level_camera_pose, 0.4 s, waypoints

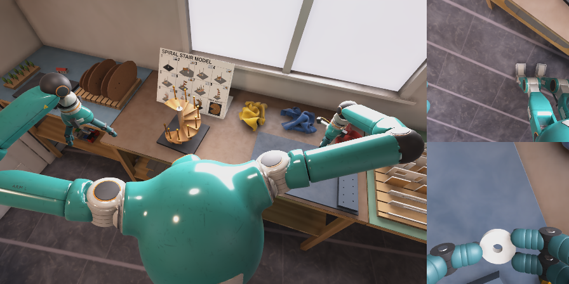R 509 876 602, 1 100 2, 66 -2 75, 23, tips 0 -22 130, 12 19 130, -12 19 130. L -432 666 490, 0 100 0, 98 0 20, 126, tips 0 75 145, 12 -74 147, -12 -74 147. Base. Camera 992, 0 82 58, 100 0 0
R627719401501600502566498575023t500500500i500500500m500500500 L392666373500600500598500520126t500500500i500500500m500500500 B500500500

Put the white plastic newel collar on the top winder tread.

R598711406500600502560499580008t500505498i500497498m500496499
